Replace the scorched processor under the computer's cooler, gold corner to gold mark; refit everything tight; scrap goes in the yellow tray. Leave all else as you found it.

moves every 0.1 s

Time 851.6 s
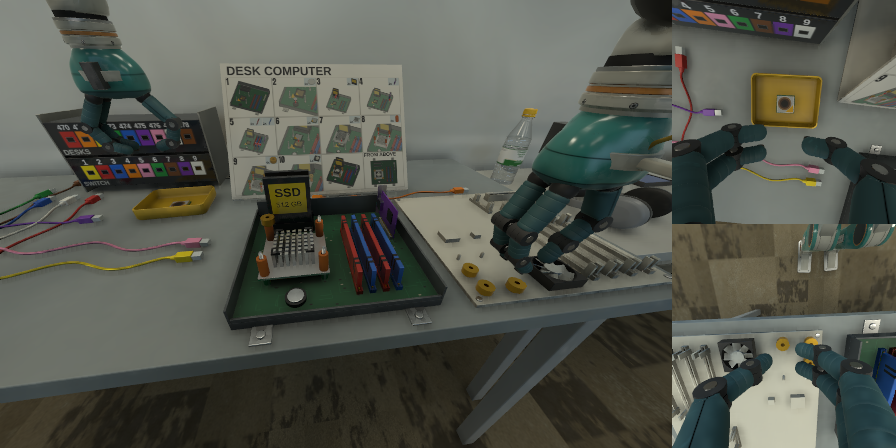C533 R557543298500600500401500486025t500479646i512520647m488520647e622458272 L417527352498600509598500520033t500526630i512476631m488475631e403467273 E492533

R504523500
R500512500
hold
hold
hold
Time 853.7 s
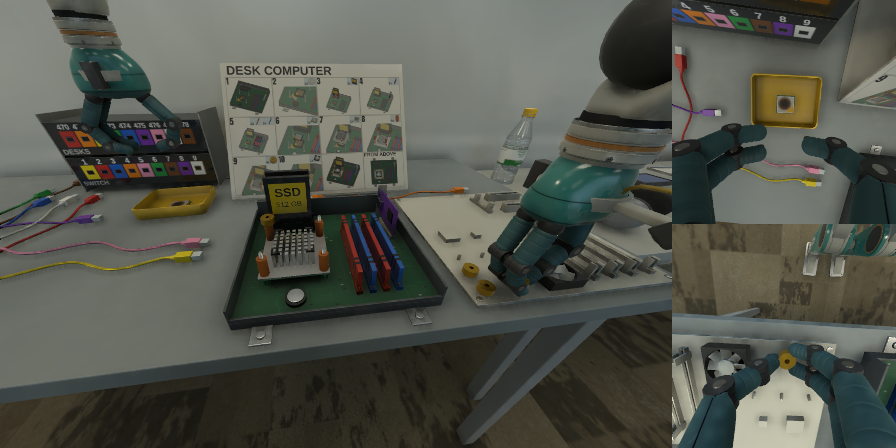C533 R558552298500600499403500476008t500488645i512513646m488512646e622462273 L417527352498600508598500520033t500526630i512476631m488475631e403467273 E492533

R499469500e503483495
R495466500e501484497
R489467500500497500500
R484476501500485500500
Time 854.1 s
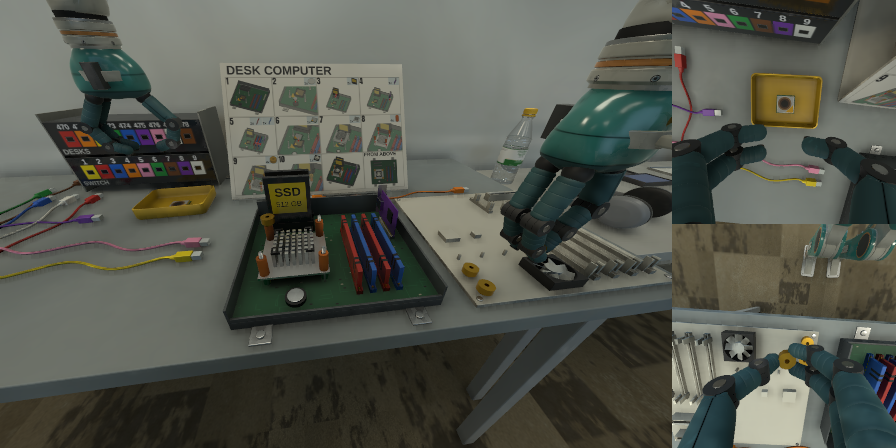C533 R556537298500600500403500474008t500488645i512513646m488512646e622455271 L417527352498600509598500520033t500526630i512476631m488475631e403467273 E492533

R480488501500472499500
R474495502500460499500
R466498503500453500500
R461499503500450500500e469504527
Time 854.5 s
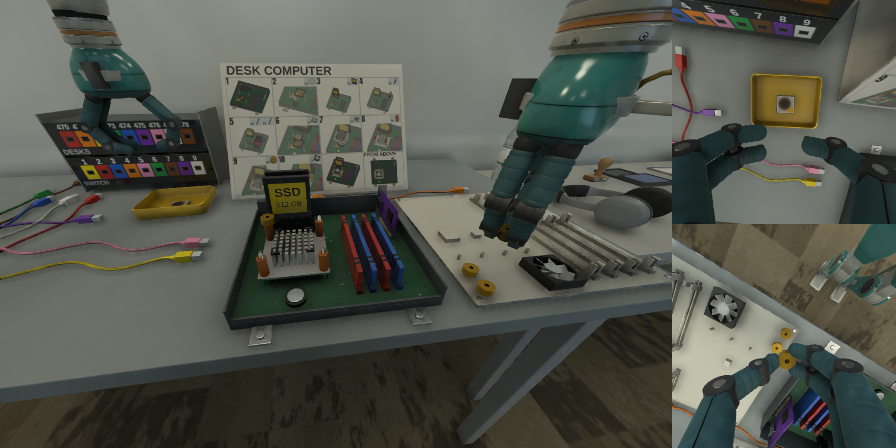C533 R545534299500600500431500428008t500488645i512513646m488512646e615456279 L417527352498600509598500520033t500526630i512476631m488475631e403467273 E492533

R458500503500449500500e465503527
R458500503500449499500
R458500503500448499500
R458500503500448500500
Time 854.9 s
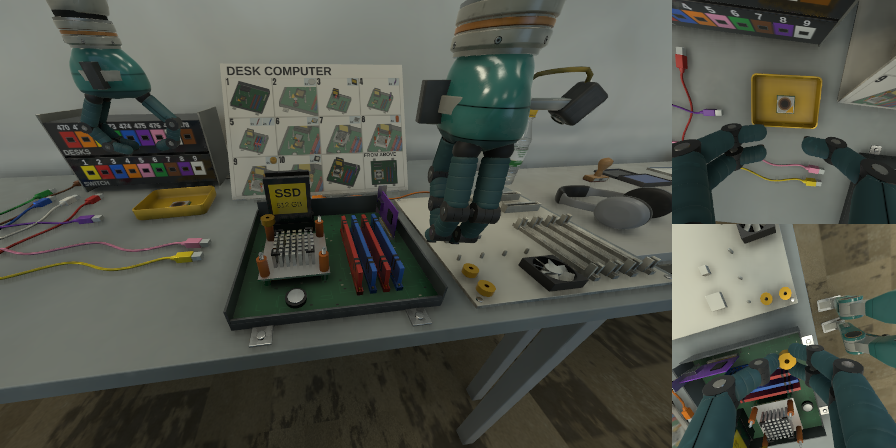C533 R527534300501600500500500400008t500488645i512513646m488512646e599459291 L417527352498600509598500520033t500526630i512476631m488475631e404467273 E492533

R458500503500449500500
R459500502500449500500e461502515
R460500502500449500500e462501512
R468500502500450500500e469502509
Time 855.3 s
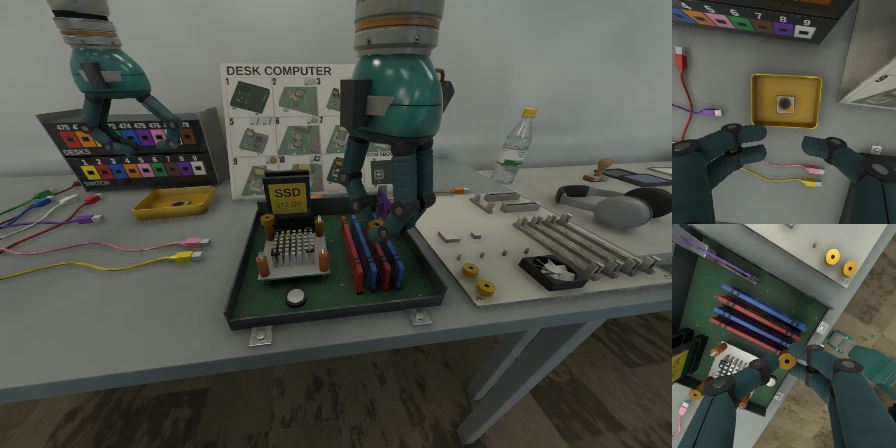C533 R509534301500600500569499428008t500488645i512513646m488512646e582460297 L417527352498600509598500520033t500526630i512476631m488475631e404467273 E492533

R475501502500452500500e476503506
R478504501500465500500e479504504
R479505502501480501500
R484510501501491501500
